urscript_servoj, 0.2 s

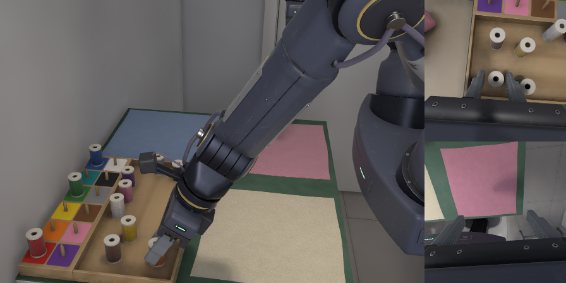R joints -18 3 -7 126 -23 58 25, 315 -202 221, 0 0 -100, 0 -100 0, 110. L joints 23 44 14 112 -120 21 94, 527 260 41, 50 0 -87, 0 -100 0, 36. Torso joints 542. Base. Camera 365 810 570, 11 -86 -50, -99 -13 1
servoj([-0.3162, 0.0451, -0.1203, 2.2009, -0.4039, 1.0060, 0.4331]) # right
rq_move(0) # right
servoj([0.3990, 0.7618, 0.2439, 1.9603, -2.0916, 0.3727, 1.6491]) # left
rq_move(171) # left
set_torso([0.542])
set_base([0.000, 0.000, 0.0000])

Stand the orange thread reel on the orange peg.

servoj([0.3965, 0.7599, 0.2433, 1.9613, -2.0877, 0.3727, 1.6475]) # left
rq_move(178) # left
set_base([0.000, 0.000, 0.0002])
